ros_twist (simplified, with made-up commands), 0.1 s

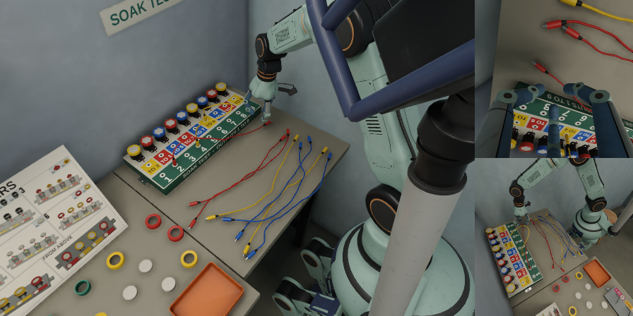R 468 -170 74, 9 5 -99, 8 100 6, 36, tips 0 -25 147, 23 13 147, -23 13 147. Base. Camera -1 489 781, 43 -49 -76, -77 -64 -3

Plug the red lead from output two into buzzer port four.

twist: {linear: {x: 0.032, y: -0.056, z: -0.001}, angular: {x: -0.18, y: 0.28, z: -0.52}}
gripper: {position: 0.037}
thumb: {thumb_x: 0.000, thumb_y: 0.000, thumb_z: 0.000}
index: {index_x: 0.000, index_y: 0.000, index_z: 0.000}
middle: {middle_x: 0.000, middle_y: 0.000, middle_z: 0.000}
cmd_vel: {linear: {x: 0.000, y: 0.000}, angular: {z: 0.00}}
